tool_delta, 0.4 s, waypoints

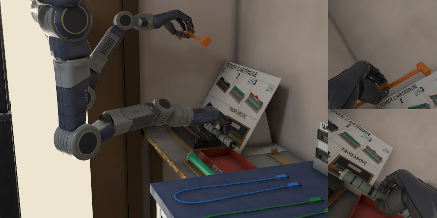R 172 453 1395, 50 81 30, 78 -57 25, 19, tips 16 30 124, 21 64 126, 4 64 125, -13 64 122, -28 61 109. L 88 151 1627, 75 64 15, -61 76 -20, 7, tips 15 -36 124, 21 -57 126, 4 -58 125, -13 -59 121, -28 -54 109. Base. Camera 557, 0 26 97, 100 1 0

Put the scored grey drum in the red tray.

R407490516525500503485t499509498i500494499m500497499r500499500l500500500 L500500500500500500493t501483494i499512495m500504498r500502500l500500500 B500500500
